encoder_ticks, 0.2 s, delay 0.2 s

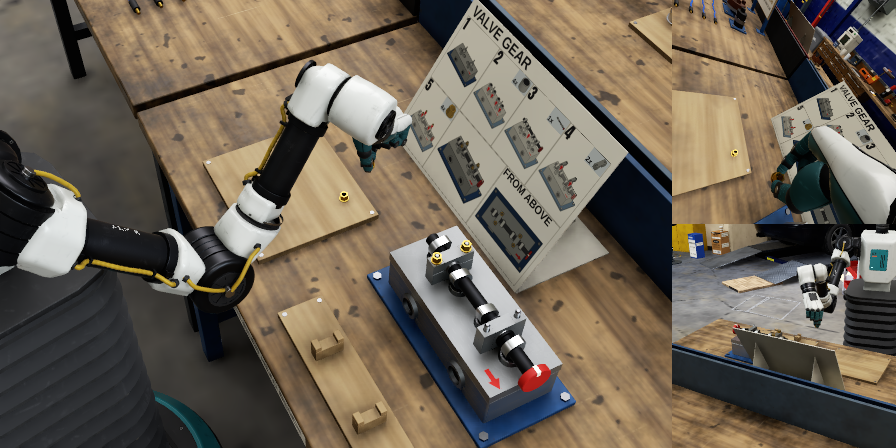R joints 39 9 103 30 -107 -20, 549 -217 191, 0 0 -100, 83 56 0, 2, tips 15 35 124, 16 58 126, 7 45 63, -11 43 56, -22 42 51. Torso joints 401. Base. Camera -108 -947 1197, 40 50 -76, 78 -63 0
2490,2152,3223,2392,825,1822,2,15,35,124,16,58,126,7,45,63,-11,43,56,-22,42,51,401,0,0,2048

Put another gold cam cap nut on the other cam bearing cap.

2507,2177,3230,2398,813,1865,0,16,47,121,18,45,121,7,45,63,-11,44,55,-22,42,51,401,0,0,2048
